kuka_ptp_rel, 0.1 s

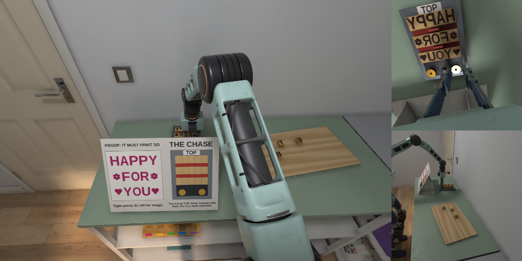R joints -12 57 1 78 -1 46 11, 607 130 865, -1 0 -100, 4 -100 0, 32. Torso joints 427. Base. Camera 2 132 1566, 71 -2 -71, -3 -100 0

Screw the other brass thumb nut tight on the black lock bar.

PTP_REL {A1 1.94, A2 0.08, A3 2.93, A4 0.24, A5 -3.25, A6 -0.10, A7 -10.63}
